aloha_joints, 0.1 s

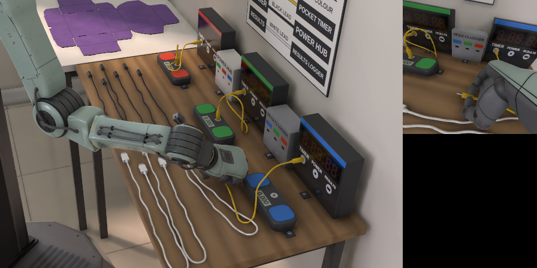R joints 3 17 85 42 -88 -30, 592 144 793, -28 33 -90, 76 64 -1, 0, tips 23 41 128, 25 66 130, 8 53 77, -14 50 69. Torso joints 620. Base. Camera 1005 -902 1702, -34 75 -57, 90 43 4
[0.049, 0.294, 1.492, 0.725, -1.528, -0.529, 0.00, 0.023, 0.041, 0.128, 0.025, 0.066, 0.130, 0.008, 0.053, 0.077, -0.014, 0.050, 0.069, 0.620, 0.000, 0.000, 0.000]

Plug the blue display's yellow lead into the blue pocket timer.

[0.048, 0.295, 1.508, 0.722, -1.539, -0.519, 0.00, 0.023, 0.049, 0.125, 0.026, 0.059, 0.127, 0.008, 0.053, 0.077, -0.014, 0.051, 0.068, 0.620, 0.000, 0.000, 0.000]
